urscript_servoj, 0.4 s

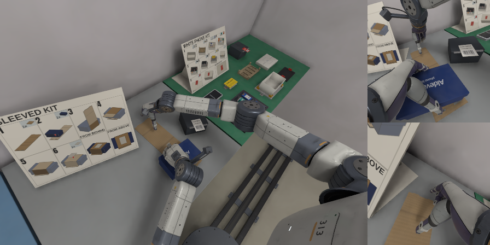R joints 67 23 -77 48 56 -49 45, 753 -200 44, -6 15 -99, 98 -17 -9, 71, tips 15 -12 123, 15 104 124, 6 44 75, -10 40 66, -22 39 60. L joints 39 7 -66 96 14 -66 73, 502 -155 73, -3 -43 -90, -99 16 -5, 96, tips 15 18 121, 21 -101 126, 3 -100 126, -13 -101 123, -28 -105 101. Torso joints 783. Base. Camera 358 177 789, 28 -53 -80, -77 -62 15
servoj([1.1694, 0.4000, -1.3444, 0.8405, 0.9738, -0.8525, 0.7773]) # right
rq_move(66) # right
set_thumb([0.015, -0.012, 0.123]) # right
set_index([0.015, 0.104, 0.124]) # right
set_middle([0.006, 0.044, 0.075]) # right
set_ring([-0.010, 0.040, 0.066]) # right
set_little([-0.022, 0.039, 0.060]) # right
servoj([0.6869, 0.1290, -1.1605, 1.6748, 0.2387, -1.1443, 1.2686]) # left
rq_move(0) # left
set_thumb([0.015, 0.018, 0.121]) # left
set_index([0.021, -0.101, 0.126]) # left
set_middle([0.003, -0.100, 0.126]) # left
set_ring([-0.013, -0.101, 0.123]) # left
set_little([-0.028, -0.105, 0.101]) # left
set_torso([0.783])
set_base([0.000, 0.000, 0.0000])

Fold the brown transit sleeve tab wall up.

servoj([1.1726, 0.3838, -1.3457, 0.8138, 0.9798, -0.8548, 0.7540]) # right
rq_move(134) # right
set_thumb([0.015, 0.007, 0.119]) # right
set_index([0.015, 0.090, 0.124]) # right
set_ring([-0.010, 0.041, 0.066]) # right
set_little([-0.021, 0.039, 0.059]) # right
servoj([0.6657, 0.1022, -1.1614, 1.6712, 0.1696, -1.1543, 1.3165]) # left
rq_move(20) # left
set_thumb([0.015, -0.011, 0.127]) # left
set_index([0.020, -0.087, 0.128]) # left
set_middle([0.004, -0.093, 0.126]) # left
set_ring([-0.012, -0.098, 0.123]) # left
set_base([0.000, 0.000, -0.0002])
